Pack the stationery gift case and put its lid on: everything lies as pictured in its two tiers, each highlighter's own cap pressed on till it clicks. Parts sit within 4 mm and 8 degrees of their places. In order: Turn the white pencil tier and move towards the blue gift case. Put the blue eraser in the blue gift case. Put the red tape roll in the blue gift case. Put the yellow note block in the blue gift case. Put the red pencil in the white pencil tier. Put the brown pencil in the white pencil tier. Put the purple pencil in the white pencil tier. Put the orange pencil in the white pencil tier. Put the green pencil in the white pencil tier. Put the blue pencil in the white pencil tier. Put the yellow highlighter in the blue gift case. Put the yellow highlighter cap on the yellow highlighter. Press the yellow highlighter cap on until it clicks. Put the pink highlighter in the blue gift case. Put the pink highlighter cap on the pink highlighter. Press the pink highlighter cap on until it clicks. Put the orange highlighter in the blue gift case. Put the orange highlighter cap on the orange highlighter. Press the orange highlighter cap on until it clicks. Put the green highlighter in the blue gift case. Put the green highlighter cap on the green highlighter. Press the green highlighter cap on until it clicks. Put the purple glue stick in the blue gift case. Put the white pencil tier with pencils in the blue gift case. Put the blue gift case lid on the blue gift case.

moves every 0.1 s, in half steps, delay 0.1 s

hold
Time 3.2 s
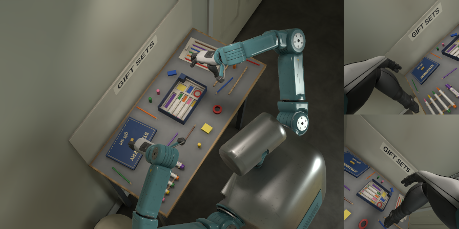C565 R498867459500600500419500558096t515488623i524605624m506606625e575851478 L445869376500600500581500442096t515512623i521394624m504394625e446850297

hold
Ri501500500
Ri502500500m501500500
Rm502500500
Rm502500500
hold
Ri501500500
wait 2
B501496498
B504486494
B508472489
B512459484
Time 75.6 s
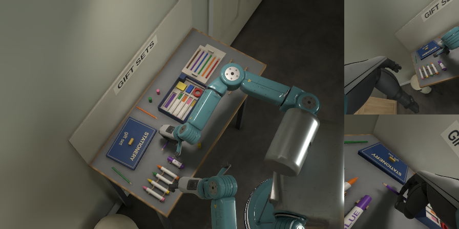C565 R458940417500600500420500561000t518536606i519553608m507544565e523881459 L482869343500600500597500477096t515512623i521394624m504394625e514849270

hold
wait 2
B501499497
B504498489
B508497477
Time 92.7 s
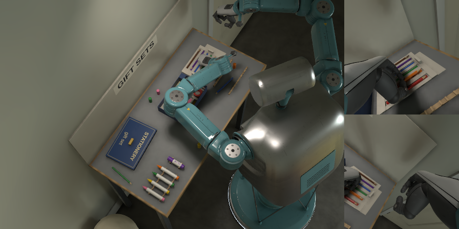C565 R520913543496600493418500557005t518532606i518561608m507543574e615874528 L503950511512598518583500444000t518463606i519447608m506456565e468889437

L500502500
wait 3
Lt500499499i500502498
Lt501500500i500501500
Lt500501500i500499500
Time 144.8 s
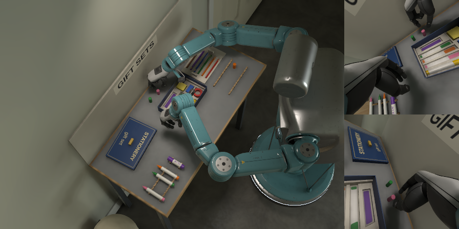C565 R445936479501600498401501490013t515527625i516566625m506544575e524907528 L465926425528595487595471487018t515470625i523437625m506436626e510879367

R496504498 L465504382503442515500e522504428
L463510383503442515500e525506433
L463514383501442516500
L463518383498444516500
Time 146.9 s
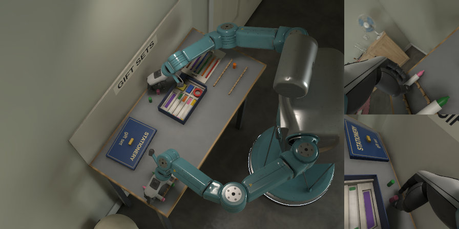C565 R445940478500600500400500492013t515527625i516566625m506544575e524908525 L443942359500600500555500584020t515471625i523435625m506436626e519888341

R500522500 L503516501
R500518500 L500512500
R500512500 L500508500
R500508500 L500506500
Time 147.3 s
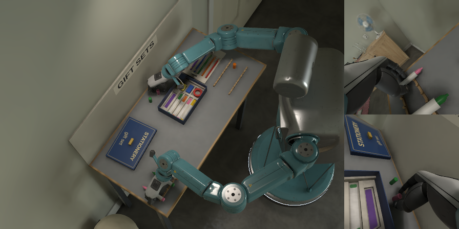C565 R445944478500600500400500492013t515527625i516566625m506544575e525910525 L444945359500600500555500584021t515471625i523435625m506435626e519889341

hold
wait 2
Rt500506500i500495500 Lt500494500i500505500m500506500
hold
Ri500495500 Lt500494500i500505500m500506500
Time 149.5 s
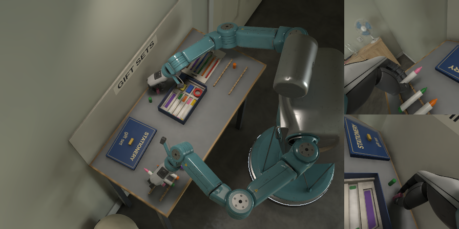C565 R445938477500600499400500492002t515535624i516559625m506544566e523906526 L447929377475595521566501575010t515465624i524440625m507441625e526886331

R510420443487484499500 L526504608544526541500e522538478
R515426421482478498500m500501498 L526510608545526539500e517546486
R520438403477474494500 L526514608546526537500e511556495
R520454396474472493500 L525522606547526534500e508566504
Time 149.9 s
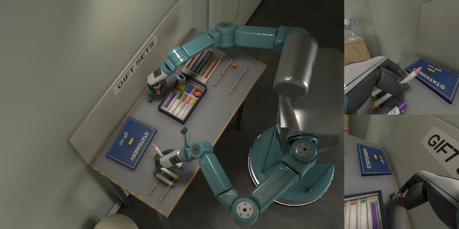C565 R447923467501600491402500482002t515535624i516559625m506544564e521901522 L452929399459576550577500564010t515465624i524440625m507441625e529892329

R518466394474472493500 L523526603549524530500e506574516
R519476406477474491500 L521530589544522526500e509584521
R515486425481478493500 L515530569535518520500e515590526
R509492448488486496500 L508528545522510512500e520578523
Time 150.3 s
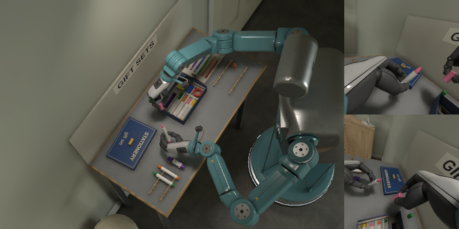C565 R452915444511596475407501462002t515535624i516559625m506545563e518898511 L457933421456545578587500549010t515465624i524440625m507441625e530908331

R504496471493492497500 L503518522512504507500e516550516
R503498486496496498500 L501510509e510526508
L501506502e504510502
hold
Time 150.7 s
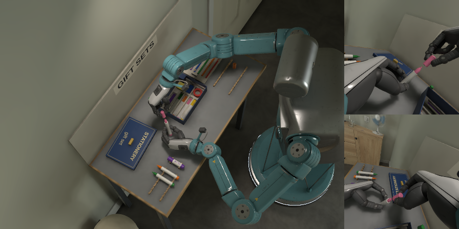C565 R453914437515594470410500455002t515535624i516559625m506545563e517898506 L458937428458534584590500545010t515465624i524440625m507441625e533919335

R500500500 L499500498500500500500
hold
hold
hold
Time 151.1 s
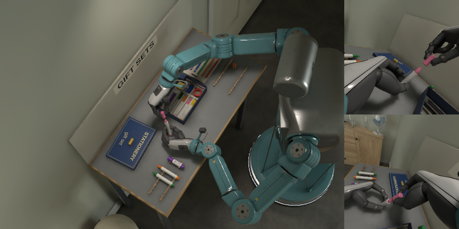C565 R453914437515594470410500456002t515535624i516559625m506545563e517898506 L458937428458534584590500545010t515465624i524440625m507441625e533920335

R503508501499500503500 L498506501
R504518499498500504500t503516494 L496510501497502499500e503510505
R502522499 L498510501e505514504
R501520497 L500506500e507514503
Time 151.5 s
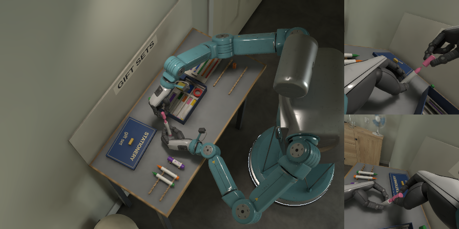C565 R453916436514594469410498456002t515535624i516559625m506545563e518900507 L457938428459535584590500544010t515465624i524440625m507441625e534920335

R501520494
R504522492
R504524492
R503520493
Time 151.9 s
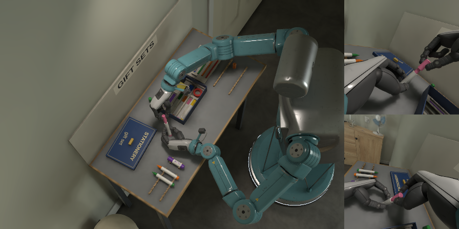C565 R454922435514594469410498456002t516535624i516559625m506545563e518904507 L457939428459535584590500544010t515465624i524440625m507441625e535922336

R502516496
R502510496
R502506499
hold
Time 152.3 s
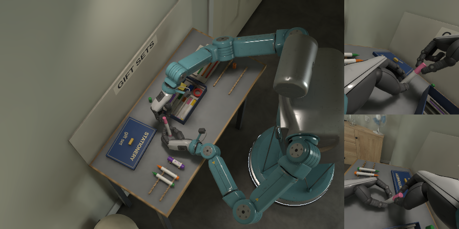C565 R454924434514594469410498455002t516535624i516559625m506545563e519905507 L457939428459535584590500544010t515465624i524440625m507441625e535922336

hold
hold
Rt502508498i501492498
Rt500499500i500499500
Ri500501500 Lt503485495
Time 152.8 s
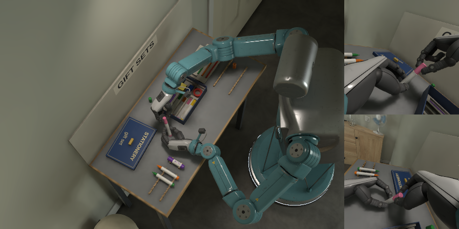C565 R454924434514594469410498456003t516535624i516559626m506545563e519905507 L457939428459535584590500544010t515465624i524440625m507441625e535922336

Rt500498500i500501500
Rt500499500i500502500
Rt500498500i500503500
Rt500496500i499505499m500499504
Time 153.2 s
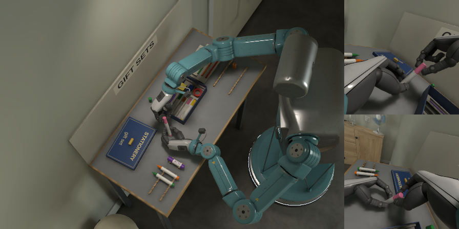C565 R454924434514594469410498456006t516533624i516562626m506545563e519905507 L457939428459535584590500544010t516465624i524440625m507441625e535922336

hold
Ri499502500m500499508
Rm500500505
R498494501t500499500m500500504
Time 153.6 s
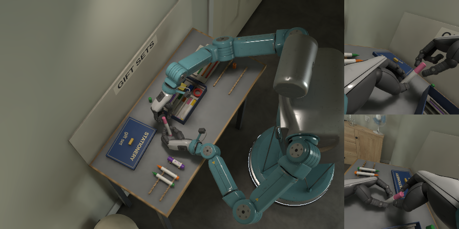C565 R454924434514594469410498456011t515529624i515566625m506544568e519905507 L457939428459535584590500544010t516465624i524440625m507441625e535922336

R498486504m500500502
R497480507m500500502
R496474508m500500502
R493476507m500500502
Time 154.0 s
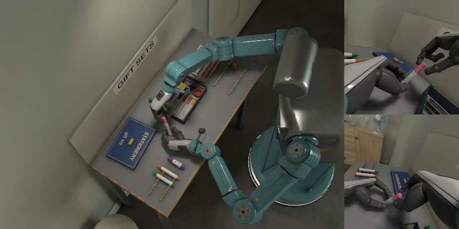C565 R454921435514594469410498456011t515528624i515566626m506544572e518903507 L457939428459535584590500544010t516465624i524440625m507441625e535922336

R489482502m500500502
R484490494m500500502 Lt501485495
R477498487502500499500
R481504486
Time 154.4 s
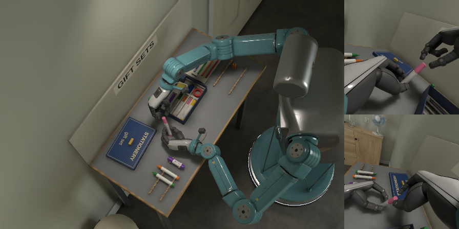C565 R451918435514594469410499455011t515528624i515566626m506544574e517899504 L457939428459535584590500544010t516465624i524440625m507441625e535922336

R492510491
R499512496500500500500
R501516494
R503520493
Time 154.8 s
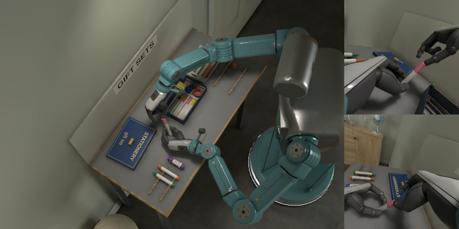C565 R449919433515594469410499455011t515528624i515566626m506544574e517899502 L457939428459535584590500544010t516465624i524440625m507441625e535922336

R504526492
R504528492
hold
R502522496
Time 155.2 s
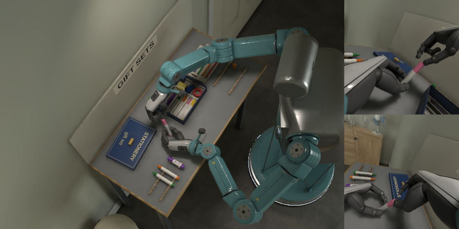C565 R450920433514594469410499455009t515531623i515566626m506544574e517899501 L457939427459535584590500544010t516465624i524439625m507441625e535922336

R500510500t500495502
R499500503
R498488504t500495502
R497478507
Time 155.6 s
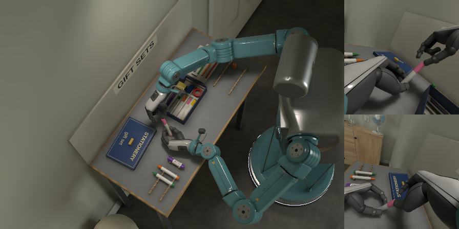C565 R449919433515594469411500455011t515529624i515566626m506544574e517899501 L457940428459535584590500544010t516465624i524440625m507441625e535922336

R495470511 Lt500485495m499508496
R496474508t500502500
R498486504t500502499
Rt500502499
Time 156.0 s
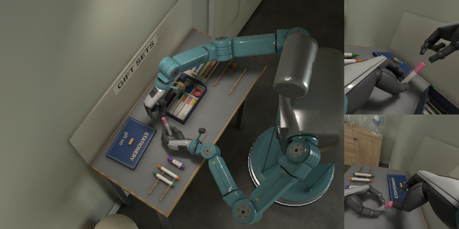C565 R449914435515594469410499455014t515526625i515566626m506544574e517896502 L457939428459535584590500544010t516465624i524440625m507441625e535922336

hold
hold
R501486509 L500484500
R501466519 L502470503496504498500
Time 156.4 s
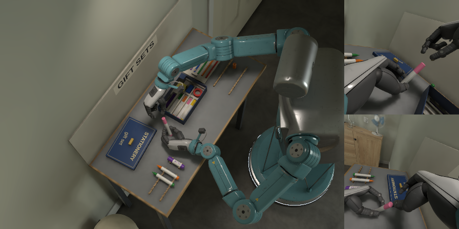C565 R449913436515594469410499455012t515528624i515566626m506544574e517895502 L457938428459535584590500544010t516465624i524440625m507441625e534922336

R501444531 L505464511486512493500
R502428539 L506470520475522488500
R504408550 L509474528464530486500
R505400554 L512480533457536483500
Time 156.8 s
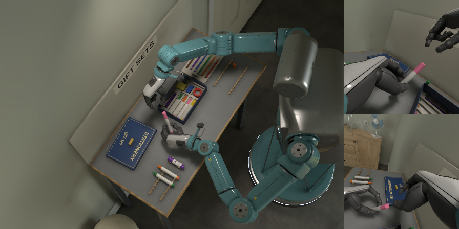C565 R449901442515594469410499455012t515528624i515566626m506544574e516890504 L459933431471548583594500534010t516465624i524440625m507441625e530914335

R504410550 L514484539453540483500e451398528
R502430539 L515488541451542487500e452402544
R501456523 L515492541448542491500
R501476512 L516494542448542494500
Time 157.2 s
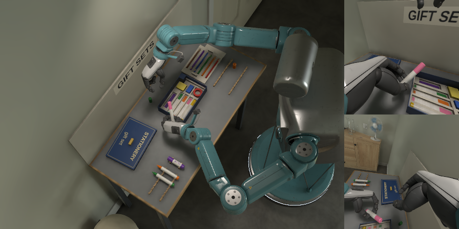C565 R450883452515594469410499455012t515528624i515566626m506544574e517878507 L463931438498576566600497506010t516465624i524440625m507441625e520894340

L517496544447542499500
L520498544447542504500
R500500500 L520502544448542508500
L520502544449540510500t499486496m499508497
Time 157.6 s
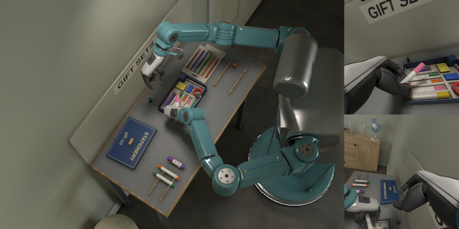C565 R450881453515594469410499455012t515528624i515566626m506544574e517876507 L467931447513596525596494474010t516465624i524440625m507441625e512879360

L522504543451538513500e488462583
L521504539458536516500e493466577
L518504531465530516500
L514502524474524512500
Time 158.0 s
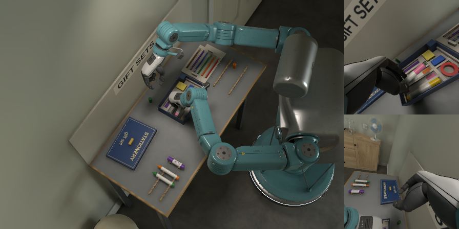C565 R450881453515594469410499455012t515528624i515566626m506544574e517876507 L471932453506600494588492454010t515465624i524440625m506441626e510874373

L508504516484514508500
L503502508493508504500
L501500502
hold
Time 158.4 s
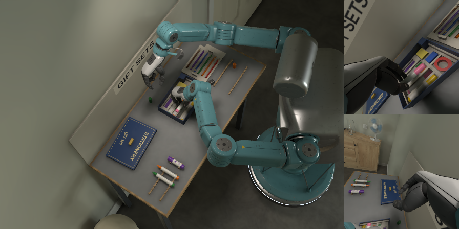C565 R450881453515594469410499455012t515528624i515566626m506544574e517876507 L472932456500599484584491446010t515465624i524440625m506441626e510871379

L500500500500500500500
hold
Lt501485495
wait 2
L500518500
L500534500
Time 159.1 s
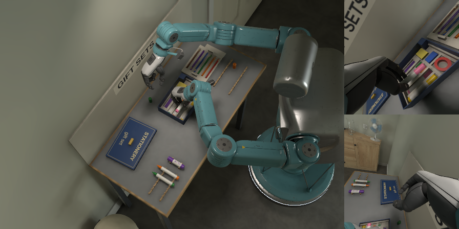C565 R450881453515594469410499455012t515528624i515566626m506544574e517876507 L472932456500599484584491446010t515465624i524440625m506441626e510872379

L501540497500498500500
L501538497
L500534500
L498526501
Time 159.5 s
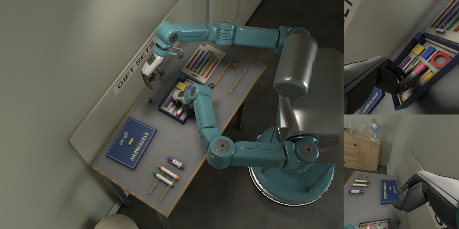C565 R450881453515594469410499455012t515528624i515566626m506544574e517876507 L472941455500599484584491447010t515465624i524440625m506441626e509877380

L500518500e499504503
L500512500e501496504
L500504500e501496502
Le500502500
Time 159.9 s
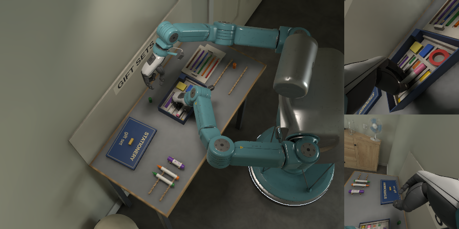C565 R450881453515594469410499455012t515528624i515566626m506544574e517876507 L472944455500599484584491447010t515465624i524441625m506441626e509877380

hold
hold
hold
Rt500499500i500501500 L498502501t501492498i500503499m500504498
L497502502t500501500i500501500m500501500
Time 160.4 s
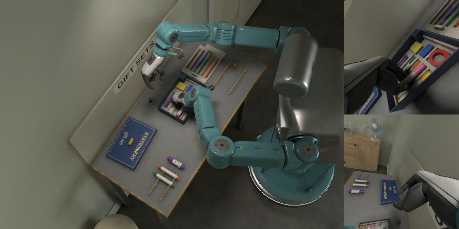C565 R450881453515594469410499455012t515528624i515566626m506544574e517876507 L472944455500599484584491447010t515466625i524441625m506441626e509877380

Li500499500m500499500
R501502502 L498500501t500501500i500497500m500498500
R511508509500492500500 L498486501t500501500i500496501m500497500
R525518517503484501500 L498468497498498501500t500502500i500495501m500497500
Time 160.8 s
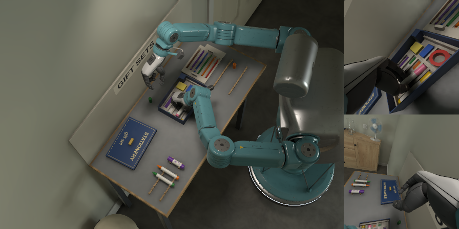C565 R451882453515594470411499454013t515527624i515566626m506544574e517877508 L472943456500599484584491447015t514468625i524439625m507439626e509877381

R543528529504476502500e504536550 L496452483501490502500i500497500
R556538537505468504500 L494450466504480502500i500499500m500498500
R571548549508458504500 L488460438505464504500
R583556556509450506500 L484476415506448506500t501500499
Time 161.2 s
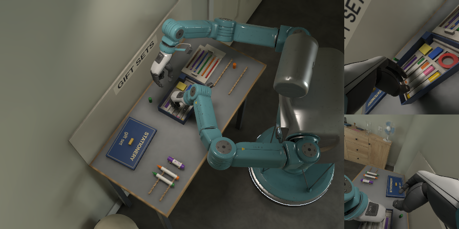C565 R462890461518596477424499435013t515527624i515566626m506544574e519887520 L470934448500599486591494460019t514470625i524436625m507436626e510872375

R589560558507448507500 L482490401506440506500e510484443
R593560561507446507500 L483498398507440507500e511488447
R594562562507446507500 L482504397506438508500e510498450
R593562561506446508500 L482508397504438509500e509506456
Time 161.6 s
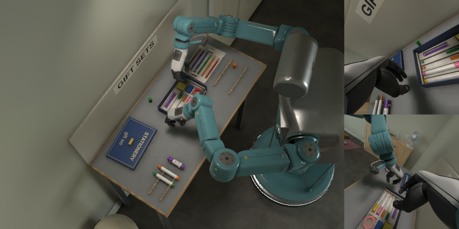C565 R481903474518598490454499411013t515527624i515566626m506544574e526901534 L467933427500600492600500503019t515470624i524437625m507436626e512870363

R593560561503444508500e554540570 L483510398504438509500e511504462
R594560562503444508500e560528573 L483512398502438511500e508506466
R595562564503446508500 L483514398501438509500e507512471
R594562562501446509500e572526565 L481518400499438510500e505514475
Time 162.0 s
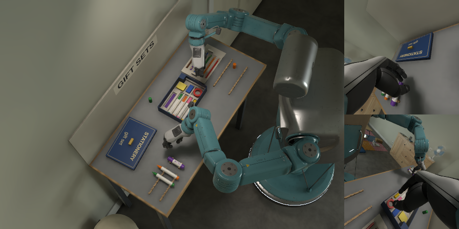C565 R498914486514599497486499401013t515527624i515566626m506544574e535907545 L463935408496600493591506542019t515470624i524437625m507436626e514871356

R594562562499446510500e580512567 L482518404498442511500e504514481
R594562562499446510500 L485516412497446509500e503516486
R591560562498446508500 L487512427497454507500e502514489
R588556559498448508500 L492512445498466504500e501508494
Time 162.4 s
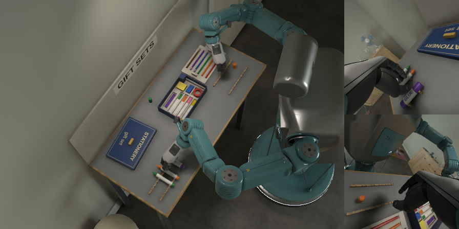C565 R520928500505600501530499404013t515527624i515566626m506544574e556912561 L459938387493599490563512577019t515470624i524437625m507436626e515875351

R575548551497458507500 L495508467498480504500e501506497
R557536539496468505500 L496502483499490503500
R535524524499478503500 L498502494498496501500
R518512512500488500500
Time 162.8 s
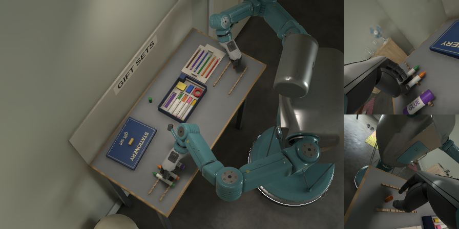C565 R532936509500600500552500415013t515527624i515566626m506544574e569910568 L459940382492599488554514583019t515470624i524437625m507436626e515876350

R506504506500496500500 L500500500500500500500
hold
hold
hold
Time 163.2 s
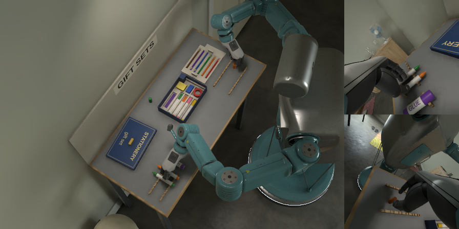C565 R533937510500600500554500416013t515527624i515566626m506544574e570910568 L459940382492599488554514583019t515470624i524437625m507436626e515876350

R497512499 L498508501t500501500i500499500
R497522499 L498516501
R497526499 L497520499
R499524498 L498518501i500499500
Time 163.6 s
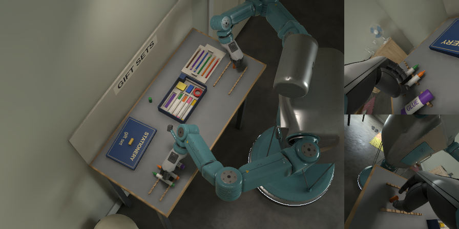C565 R533940510500600500554499416013t515527624i515566626m506544574e571911568 L458942382492599488554514583020t515471624i524436625m507436626e515877351

R500520500 L498516501
R500516500 L500512500
R498512501503500501500 L500508500
R500508500 L500506500
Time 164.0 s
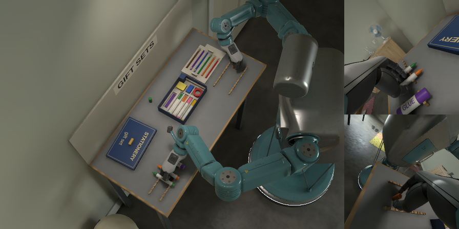C565 R533944509500600500554500416013t515527624i515566626m506544574e571912568 L458945382492599488554514583020t515471624i524435625m507436626e515878351

R500504500500500500500
hold
Lm500499499
hold
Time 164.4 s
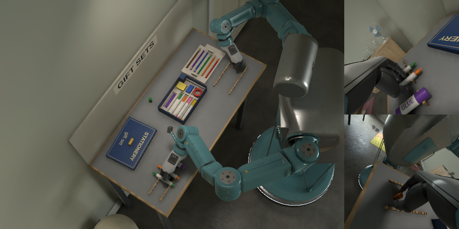C565 R533945510500600500554500416013t515527624i515566626m506544574e571913568 L458945382492599488554514583020t515471624i524435625m507436626e515879351

Lm500499500
hold
hold
Rt500505500i500494500 Lt500496500i500505500m500505500
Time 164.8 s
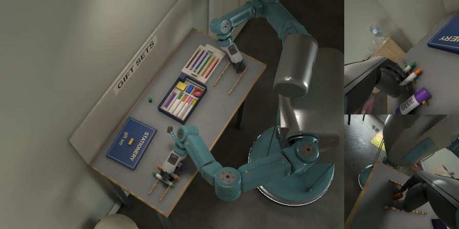C565 R533945510500600500554500416013t515527624i515566626m506544574e571913568 L458945382492599488554514583021t515471624i524435625m507435625e515879351

hold
Rt500505500i500494500 Li500505500m500505500
Rt500505500i501493500 Lt500497501i500505500m500505500
Rt500505500i501494500 Lt500502500m500506500
